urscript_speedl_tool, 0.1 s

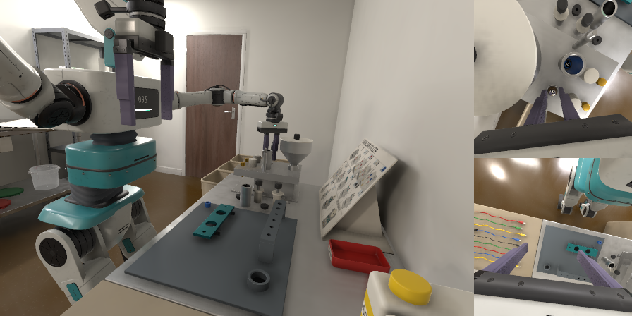R -177 47 511, 0 100 0, 23 0 97, 128. L 165 259 1098, 0 100 0, -96 0 -29, 31. Base. Camera 394, 1 24 97, 100 -6 0

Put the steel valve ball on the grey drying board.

speedl(in_tool([0.000, 0.000, 0.000, 0.00, 0.00, 0.00]), a=5) # right
rq_move(0) # right
speedl(in_tool([0.000, 0.000, 0.000, 0.00, 0.00, 0.00]), a=5) # left
rq_move(255) # left
set_base([0.000, 0.000, 0.00])
